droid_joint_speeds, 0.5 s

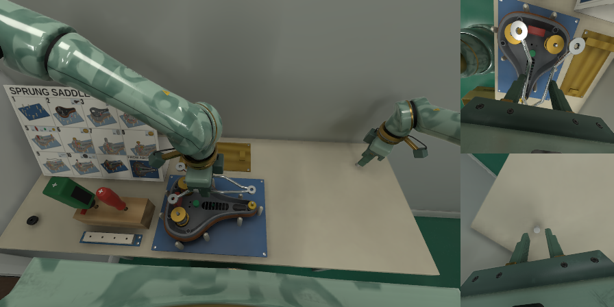R joints 75 48 -101 59 -107 71 -63, 517 -430 38, 0 2 -100, -82 58 1, 33. L joints 107 20 -123 122 103 -70 30, 338 77 158, 1 0 -100, 100 0 1, 49. Torso joints 379. Base. Camera 123 4 615, 56 4 -83, 6 -100 0

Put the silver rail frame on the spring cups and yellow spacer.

[0.00, 0.00, 0.00, 0.00, 0.00, 0.00, 0.00, 0.70, -0.08, -0.07, -0.05, 0.07, -0.18, 0.03, 0.19, 0.63, 0.000, 0.000, 0.000, 0.000]
